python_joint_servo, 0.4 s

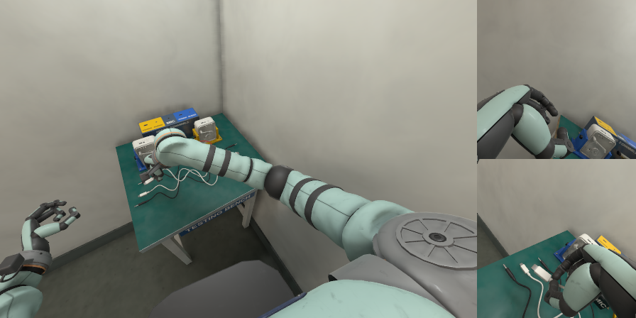R joints 56 12 -44 89 59 -88 68, 498 95 913, -13 21 -97, 90 44 -2, 0, tips 14 32 91, 16 46 92, 6 38 53. L joints -12 17 8 130 41 -36 81, 440 279 970, 70 -69 -19, -71 -71 -4, 12, tips 14 -22 91, 15 -56 92, 5 -36 62. Torso joints 265. Base. Head -21 45. Camera 121 -28 1387, 59 -26 -77, -36 -93 4
right.servo_j([0.977, 0.207, -0.772, 1.546, 1.037, -1.539, 1.193])
right.gripper.move(0.000)
right.move_thumb(0.014, 0.032, 0.091)
right.move_index(0.016, 0.046, 0.092)
right.move_middle(0.006, 0.038, 0.053)
left.servo_j([-0.214, 0.296, 0.147, 2.275, 0.714, -0.623, 1.415])
left.gripper.move(0.012)
left.move_thumb(0.014, -0.022, 0.091)
left.move_index(0.015, -0.056, 0.092)
left.move_middle(0.005, -0.036, 0.062)
torso.move(0.265)
base.move(0.000, 0.000, 0.000)
head.move(-0.371, 0.781)

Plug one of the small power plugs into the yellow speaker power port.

right.servo_j([1.082, 0.219, -0.717, 1.368, 1.051, -1.554, 0.455])
right.move_thumb(0.017, 0.047, 0.081)
right.move_index(0.019, 0.031, 0.081)
right.move_middle(0.006, 0.037, 0.053)
left.servo_j([-0.214, 0.296, 0.148, 2.280, 0.715, -0.627, 1.418])
torso.move(0.263)
base.move(0.000, 0.000, -0.001)
